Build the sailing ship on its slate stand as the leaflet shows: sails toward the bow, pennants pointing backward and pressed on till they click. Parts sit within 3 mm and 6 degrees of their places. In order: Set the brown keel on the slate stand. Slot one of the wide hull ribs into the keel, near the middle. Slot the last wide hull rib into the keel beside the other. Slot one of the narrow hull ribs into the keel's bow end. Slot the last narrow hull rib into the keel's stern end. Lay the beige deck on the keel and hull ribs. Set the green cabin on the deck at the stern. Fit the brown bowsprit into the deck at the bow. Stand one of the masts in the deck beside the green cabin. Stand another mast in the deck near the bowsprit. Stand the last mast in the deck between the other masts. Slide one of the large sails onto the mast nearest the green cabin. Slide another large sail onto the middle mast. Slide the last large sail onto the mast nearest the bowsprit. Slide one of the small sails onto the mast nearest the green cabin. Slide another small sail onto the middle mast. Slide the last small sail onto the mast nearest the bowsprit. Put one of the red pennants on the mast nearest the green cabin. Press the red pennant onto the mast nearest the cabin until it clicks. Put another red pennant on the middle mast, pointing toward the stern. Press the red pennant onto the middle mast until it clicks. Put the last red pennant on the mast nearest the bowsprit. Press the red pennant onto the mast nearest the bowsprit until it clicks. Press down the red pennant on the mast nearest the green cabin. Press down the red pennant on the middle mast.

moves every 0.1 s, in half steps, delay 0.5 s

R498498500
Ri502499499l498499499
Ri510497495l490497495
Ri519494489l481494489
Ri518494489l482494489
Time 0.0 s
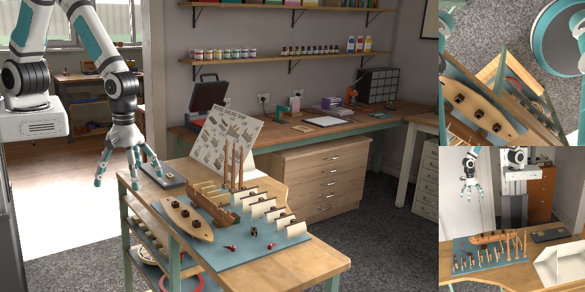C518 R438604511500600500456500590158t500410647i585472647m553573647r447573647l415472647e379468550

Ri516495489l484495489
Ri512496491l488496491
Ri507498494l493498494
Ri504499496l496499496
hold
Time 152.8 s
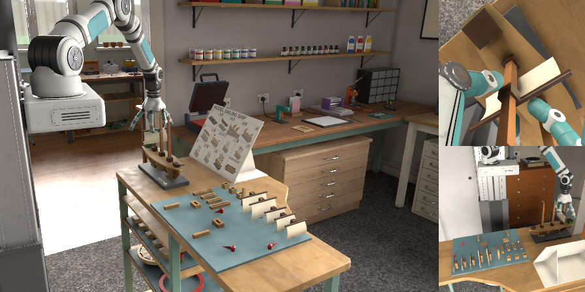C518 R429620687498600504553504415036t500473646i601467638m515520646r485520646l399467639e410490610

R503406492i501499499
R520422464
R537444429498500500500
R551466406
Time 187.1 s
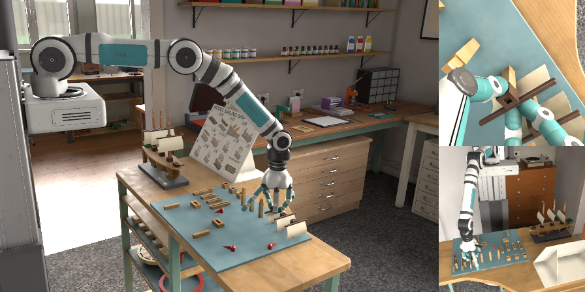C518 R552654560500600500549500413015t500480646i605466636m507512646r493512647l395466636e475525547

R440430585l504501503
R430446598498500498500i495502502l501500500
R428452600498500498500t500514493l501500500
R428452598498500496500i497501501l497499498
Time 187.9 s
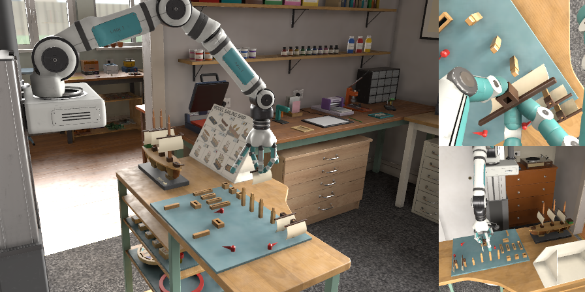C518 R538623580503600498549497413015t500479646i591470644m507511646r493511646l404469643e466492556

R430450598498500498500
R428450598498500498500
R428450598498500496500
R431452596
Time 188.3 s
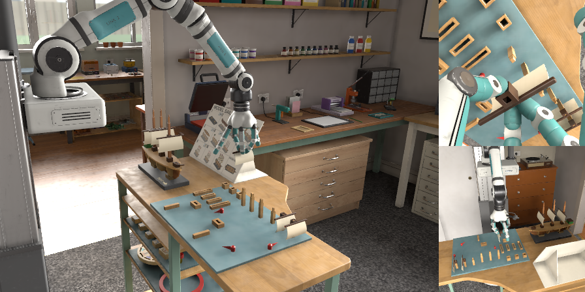C518 R523613602506600498550495413015t500479646i589471645m507511646r493511646l402468642e456481567

R431450596500498498500
R431450596500498496500
R431450596m498489494r504485491
R429452596498500498500
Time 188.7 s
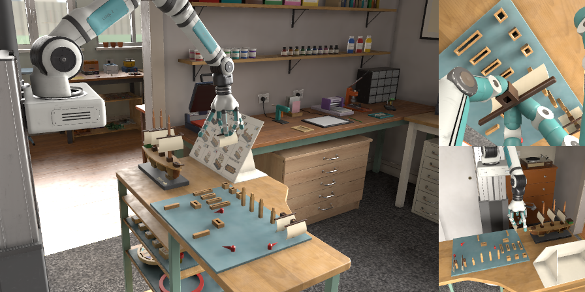C518 R508603623509600496550492414015t500479646i589471645m507511646r493511646l402468641e444473576

R431452596498500496500
R430450598498498496500
R428450598500498496500
R423456591m499489495r503485492
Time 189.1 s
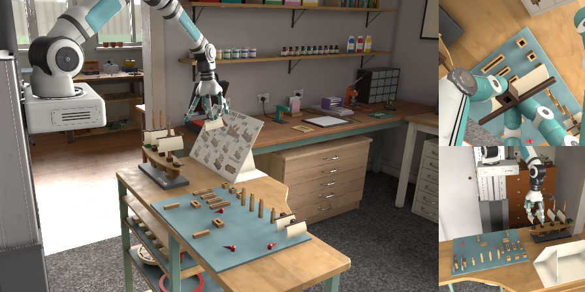C518 R493593645512599496550490414015t500479646i589471645m507511646r493511646l402468641e434470583

R412466584498500498500
R399482569498500496500
R385500551
R377518530500498496500
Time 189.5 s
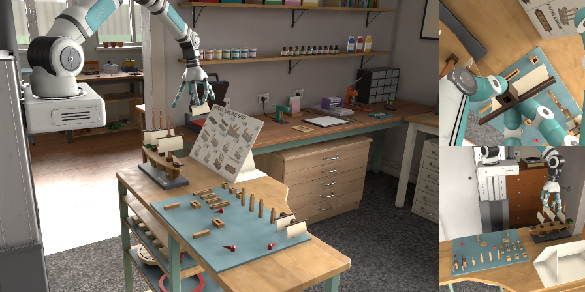C518 R478582666515599494550487415015t500479646i589471645m508511646r493511646l402468641e424471591

R376530512
R387542503500500498500
R407552501500500498500
R438546500
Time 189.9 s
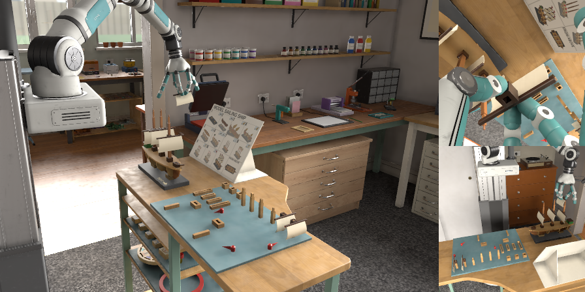C518 R459577683518598493550485415015t500479646i589471645m508511646r493511646l402468641e415475599

R472522497m500489495r503484491
hold
R500496496
hold
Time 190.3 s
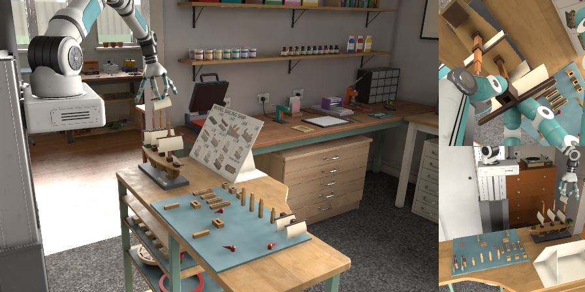C518 R434585687520598493550484415015t500479646i589471645m508511646r493511646l402468641e404474602

R498504498
R499514494498502500500
R501518494496504502500
R500514496
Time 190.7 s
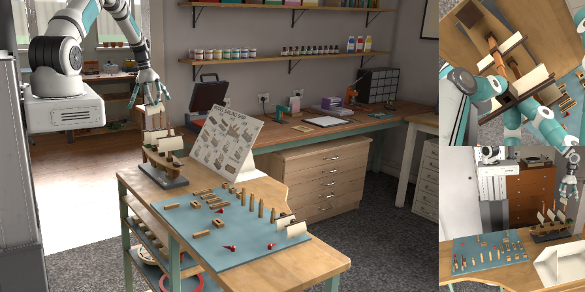C518 R429590687521598493550483415015t500479646i589471645m508510646r493511646l402468641e401476604

R500510496
R498508496
R498508496m501489495r502484491
R496508498
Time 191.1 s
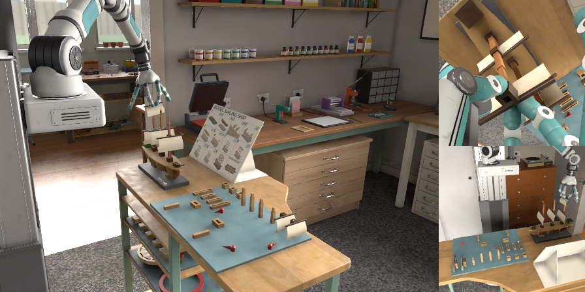C518 R428592687520598492550483415015t500479646i589471645m508510646r493511646l402468641e401477605

R496508498502500500500
R498510498502500504500
R500510496502500504500
hold
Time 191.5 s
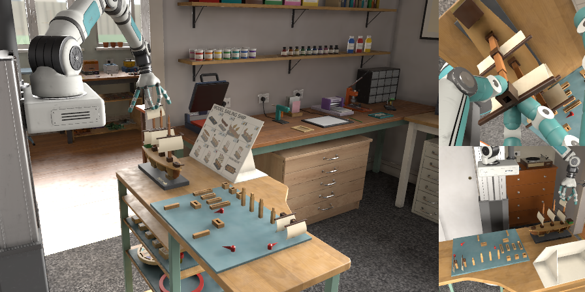C518 R429595686519598491549482415015t500479646i589471645m508510646r493511646l402468641e401479606

hold
hold
R502500496505500511500
R507504495508500521500t501515491m501490496r501483491
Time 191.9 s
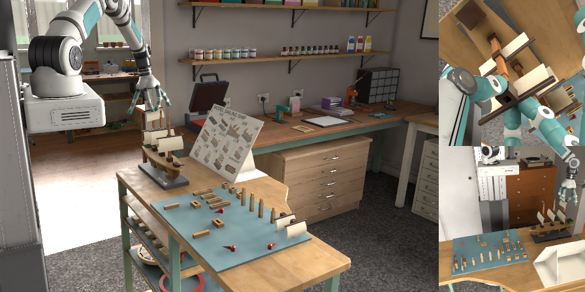C518 R428598687518598492549484415015t500479646i589471645m508510646r493511646l402468641e402481607

R509508493506502523500
R505512494504500520500
R502516496503500512500
R500518496
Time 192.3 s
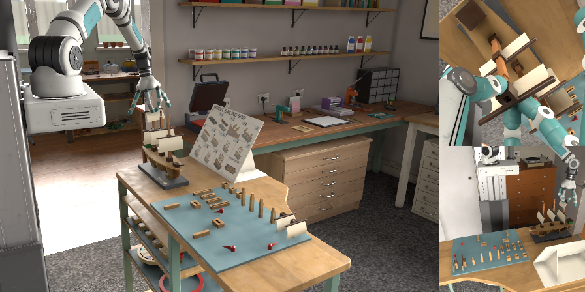C518 R428598687517598492550485414015t500479646i589471645m508510646r493511646l402468641e402481607

R498514496
R498510498
hold
hold
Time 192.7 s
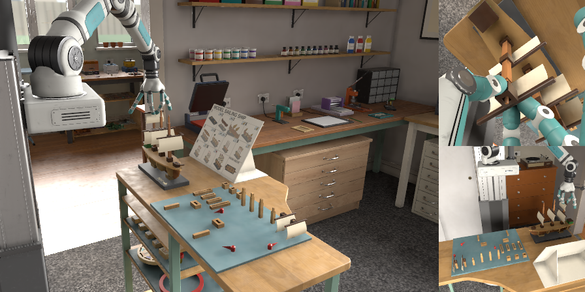C518 R429600686502600496551496414015t500478646i589471645m508510646r492510646l402468641e407481606

hold
Rt500508496m501495498r502492496
Rt500499500m500499500r500499500l499500500
Rm500501500r500501500
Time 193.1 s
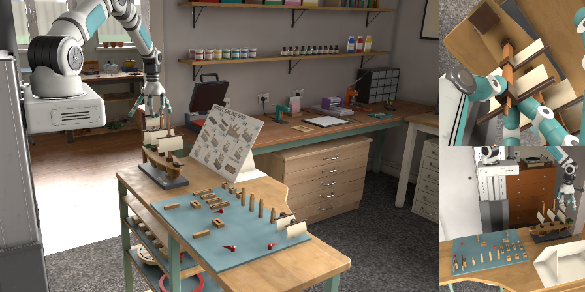C518 R429604686501600496551496414015t500478646i589471645m508510646r492510646l402468641e408483607

Rm501501500r499501500
Rt500500499m501501500
Rt500499500i502500499m502501500r498501500
Rt500495500i503499499m504505500r496505500
Rt500493500i513496493m506509500r493509500l492497495
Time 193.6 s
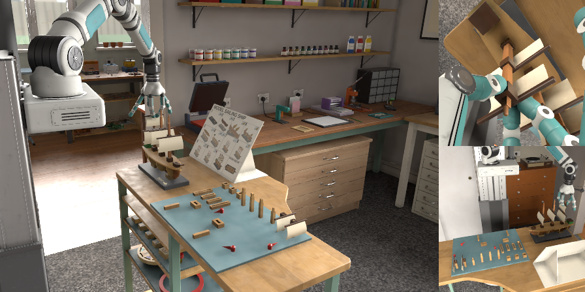C518 R429604686501600496551496414017t500477646i589471645m508510646r492510646l402468641e408483607

Ri516495491l490497492
Rt500498500i515495490l489497491
R498484496t500501500i511496491l493498494
R498460496t500503500i505498496l493498494
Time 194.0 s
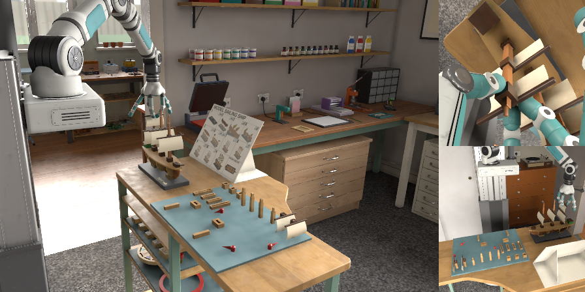C518 R429604686501600496551496414020t500475646i590471644m509512646r491512646l401468641e408483607

R503434494i506498495l494498494
R507416489t500503500i506498495l496499496
R527424468l497499497
R556450435
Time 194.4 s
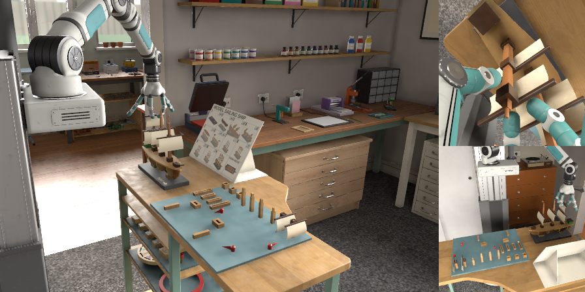C518 R429604686501600496551496414037t500469646i605466636m514520646r485520646l395466636e408483607

R579474411500500500500
R585482406
R585486406500500500500t500500501
R585492406
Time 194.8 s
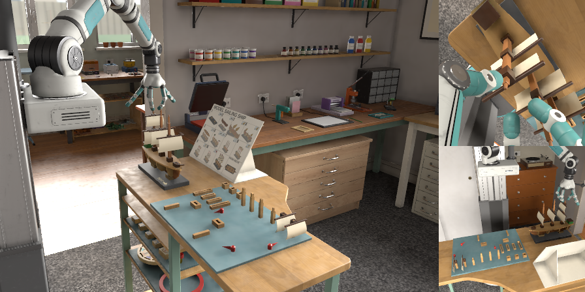C518 R430592685501600496551496414036t500472646i611464631m515521647r485521646l390464632e407476603

R583502405500500500500
R583512405
R583524407
R581534409
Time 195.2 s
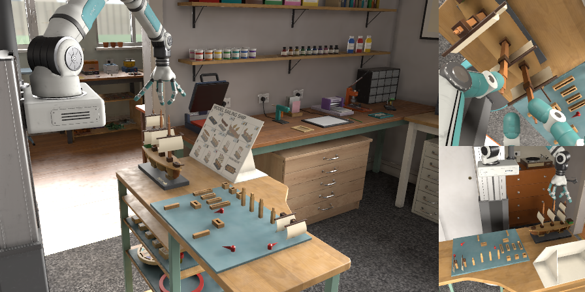C518 R445585670501600497551497414035t500474646i612463630m515521647r485521646l389464631e412466592

R579542411500498500500
R579546413
R577550413500500498500
R577550413
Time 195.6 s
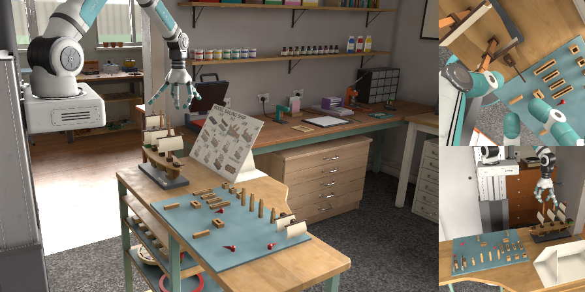C518 R463585650500600498551498414035t500474647i612463629m515521647r485521646l389464631e420461582

R577552413
R578550415502500500500
R576550415
R577550413
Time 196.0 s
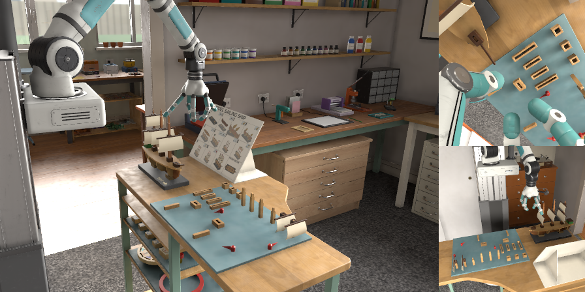C518 R481594632500600498551498414035t500474647i612463629m515521647r485521646l389464631e430462577

R577552413
R577552413
R576550415500500498500
R576550415
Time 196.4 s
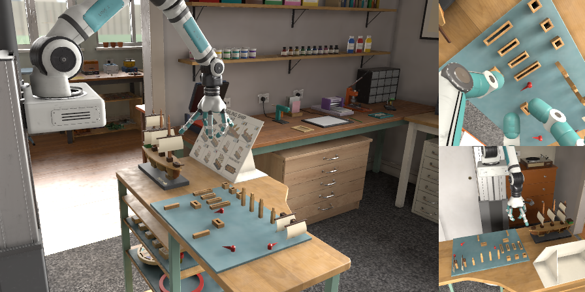C518 R497606614500600498551499414035t500474647i612463629m515521647r485521646l389464631e442468572

R577550413
R577550413
R576550415
R576552415
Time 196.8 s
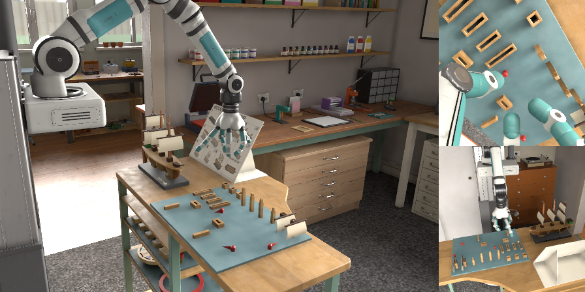C518 R514617596499600499551499414035t500474647i612463629m515521647r485521646l389464631e454478565

R576552415502498498500
R576550415
R572552418
R565556426
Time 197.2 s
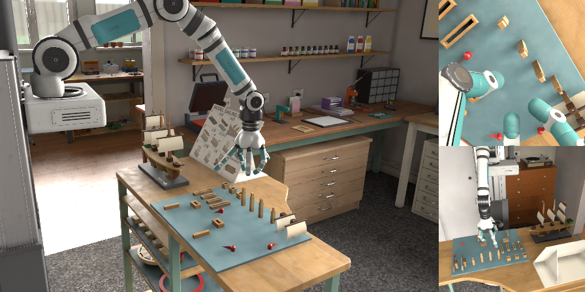C518 R531628578500600499551499414035t500474647i612463629m515521647r485521646l389464631e465491557

R547544446
R520520476
R502502496
hold
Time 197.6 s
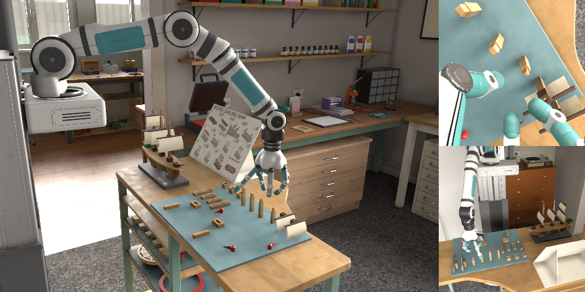C518 R548640560499600500552501415035t500474647i612463629m515521647r485521646l389464631e473508547

hold
hold
hold
R500498502
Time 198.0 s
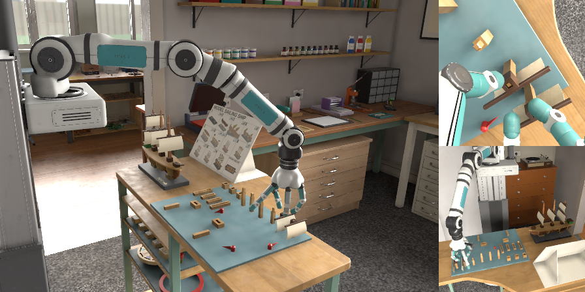C518 R558649549499600500552501415035t500474647i612463629m515521647r485521646l389464631e476526540

hold
R498498502
hold
hold
R496514500
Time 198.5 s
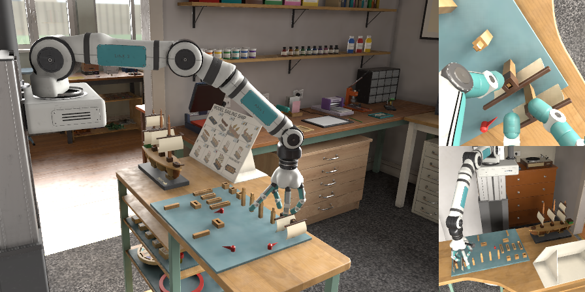C518 R558649549500600500552500415035t500474647i612463629m515521647r485521646l389464631e476525540

R496528500
R496530500
R498518500
R498508500
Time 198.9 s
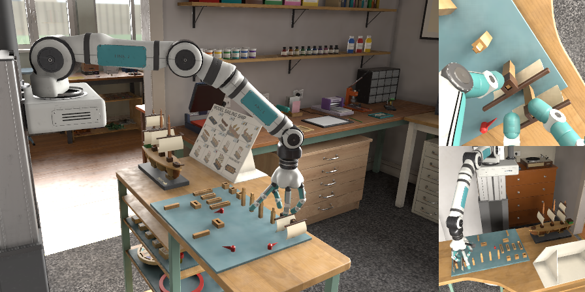C518 R558649549500600500552500415035t500474647i612463629m515521647r485521646l389464631e476526541

R498502500
hold
hold
Rt500502500m499499500r501499500l499499498
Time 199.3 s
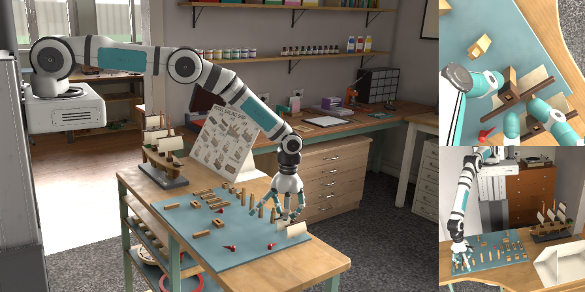C518 R558654549500600500552500415035t500474647i613463629m515521647r485521646l389464631e476530541

Rt500506500m497496500r503497500
hold
Rt500506500m497496500r503496500
Rt500506500m497496500r503496500
Rt500506500m497496500r503496500
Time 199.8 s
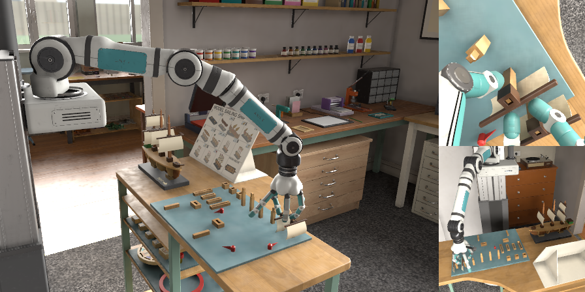C518 R558655549500600500552500415035t500474647i613463629m515521647r485521646l389464631e476532541

Rt500501499m497496500r503496500
Rt500503498m499498499r500499499
R498498498t500509495i498501501m497495496r503495497l497499497
Rt500515493i496502504m494491494r505492495l500501500
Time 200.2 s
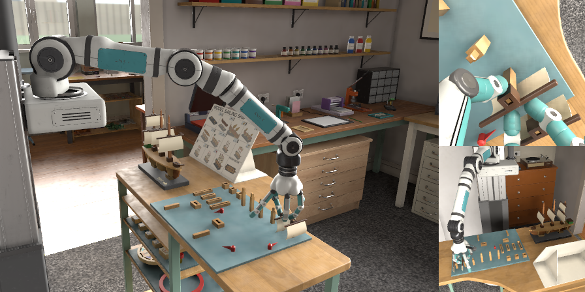C518 R558655549500600500552500415024t500481647i613463629m512516647r488517647l391464633e476532541

R498494500t500519490i494502505m493488492r507489493l503501503
R498484498i494502505m494489493l505502504
R498466498t500517491i494502505m495488494r505489494l504501503
R498440498i494502505m496488494r504489494l504501503
